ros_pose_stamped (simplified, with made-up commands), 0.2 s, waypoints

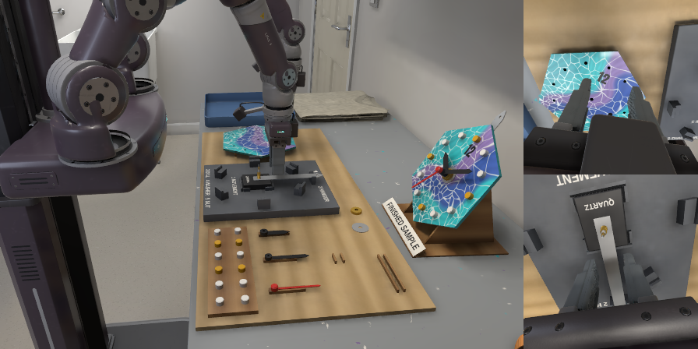R 407 23 80, 0 1 -100, 0 100 1, 34. L 475 265 133, 0 0 -100, -27 -96 0, 51. Base. Camera 262 -889 530, 11 88 -46, 99 -12 0
right_pose: {position: {x: 0.4075, y: 0.0228, z: 0.0800}, orientation: {x: -0.001, y: -1.000, z: -0.003, w: 0.000}}
right_gripper: {position: 0.0343}
left_pose: {position: {x: 0.4747, y: 0.2648, z: 0.1327}, orientation: {x: 0.991, y: -0.135, z: -0.002, w: 0.002}}
left_gripper: {position: 0.0506}
base: {forward: 0.0000, left: 0.0000, turn_left: 0.000}

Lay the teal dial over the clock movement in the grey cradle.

right_pose: {position: {x: 0.3947, y: 0.0515, z: 0.1022}, orientation: {x: 0.076, y: -0.997, z: 0.001, w: 0.006}}
right_gripper: {position: 0.0437}
left_pose: {position: {x: 0.4729, y: 0.2994, z: 0.1190}, orientation: {x: 0.946, y: -0.323, z: -0.001, w: 0.000}}
base: {forward: -0.0001, left: 0.0000, turn_left: 0.000}
